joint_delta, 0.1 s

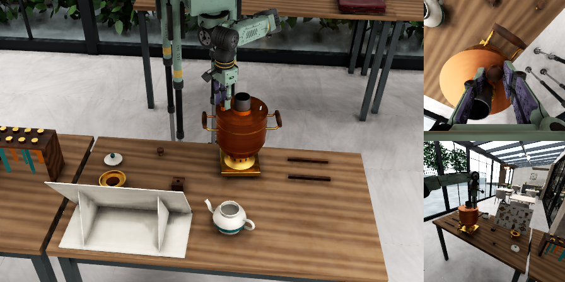R joints -27 117 83 76 -116 -102 -157, 758 -146 310, 0 0 -100, -97 -24 0, 33. Torso joints 617. Base. Camera 2011 -619 1243, -73 25 -64, 32 95 0

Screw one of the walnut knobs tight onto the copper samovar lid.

R500498497500503498519485 B500500500
